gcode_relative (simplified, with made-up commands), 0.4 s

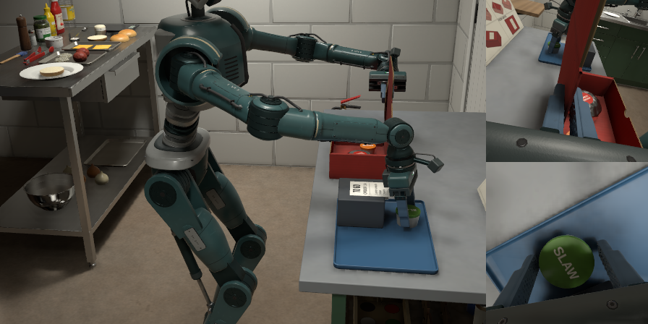R 607 -376 30, 18 -4 -98, -25 -97 0, 73. L 571 68 173, -4 -97 -25, -100 4 -1, 8. Base. Camera 454 -1703 757, -17 90 -41, 99 16 -4

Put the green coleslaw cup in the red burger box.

T1 G91 G1 X0.0 Y0.0 Z0.0 A0.0 B0.0 C0.0 S69.5
T2 G91 G1 X0.0 Y0.0 Z0.0 A0.0 B0.0 C0.0 S5.5
